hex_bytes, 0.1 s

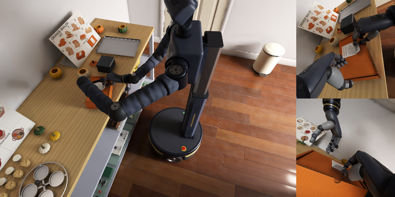R -343 1011 865, -74 67 -1, -66 -74 14, 0, tips 16 41 124, 17 53 125, 7 45 63, -10 43 56, -22 42 51. L -399 981 753, 1 99 -14, 32 -14 -94, 55, tips 15 -12 124, 21 -82 125, 4 -82 125, -12 -83 122, -28 -85 109. Base. Camera 1951, -3 81 59, 100 3 0

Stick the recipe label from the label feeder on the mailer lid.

7FB7F97F6800800800FFF8008008008008008008008008008008008008008008008008008008008008006C6800800800800800800800800800800800800800800800800800800
